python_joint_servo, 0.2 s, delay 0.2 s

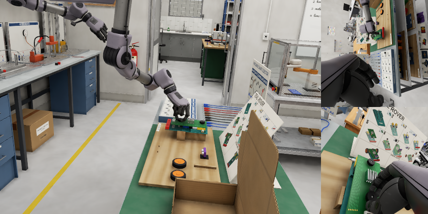R joints -9 -7 74 -47 -69 104, 324 -321 109, 0 0 -100, 7 -100 0, 18, tips 15 29 124, 22 63 125, 5 61 125, -11 40 60, -27 37 55. L joints -22 69 113 -80 41 68, 399 310 431, 65 0 -76, 14 98 11, 24, tips 15 -27 124, 22 -66 125, 5 -67 125, -11 -40 66, -27 -38 59. Torso joints 789. Base. Camera -817 -988 597, 78 54 -31, 58 -81 6
right.servo_j([-0.156, -0.115, 1.283, -0.827, -1.201, 1.823])
right.gripper.move(0.018)
right.move_thumb(0.015, 0.029, 0.124)
right.move_index(0.022, 0.063, 0.125)
right.move_middle(0.005, 0.061, 0.125)
right.move_ring(-0.011, 0.040, 0.060)
right.move_little(-0.027, 0.037, 0.055)
left.servo_j([-0.383, 1.212, 1.966, -1.402, 0.713, 1.181])
left.gripper.move(0.024)
left.move_thumb(0.015, -0.027, 0.124)
left.move_index(0.022, -0.066, 0.125)
left.move_middle(0.005, -0.067, 0.125)
left.move_ring(-0.011, -0.040, 0.066)
left.move_little(-0.027, -0.038, 0.059)
torso.move(0.789)
base.move(0.000, 0.000, 0.000)

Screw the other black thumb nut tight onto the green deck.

right.servo_j([-0.059, -0.119, 1.198, -0.753, -1.403, 2.069])
right.gripper.move(0.002)
right.move_thumb(0.018, 0.053, 0.116)
right.move_index(0.021, 0.051, 0.122)
right.move_middle(0.005, 0.051, 0.121)
right.move_ring(-0.011, 0.041, 0.057)
right.move_little(-0.027, 0.038, 0.053)
left.servo_j([-0.385, 1.213, 1.966, -1.401, 0.712, 1.181])
left.gripper.move(0.025)
left.move_index(0.022, -0.067, 0.125)
left.move_little(-0.027, -0.037, 0.059)
